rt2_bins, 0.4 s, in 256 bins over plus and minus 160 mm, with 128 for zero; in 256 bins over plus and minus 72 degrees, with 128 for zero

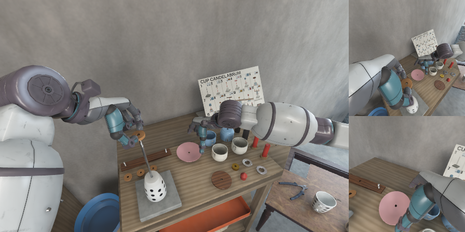R 794 -211 93, 9 30 -95, 96 -28 0, 86, tips 21 -14 152, 22 130 153, 9 55 93. L 722 63 348, -28 -28 -92, -78 62 5, 17, tips 24 -31 134, 26 -82 136, 9 -55 82. Camera 374 142 652, 69 -41 -59, -57 -82 -10

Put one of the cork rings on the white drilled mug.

0 128 128 128 128 128 128 73 128 128 128 128 128 128 128 128 128 128 128 120 129 128 128 224 128 128 128 128 128 128 128 128 128
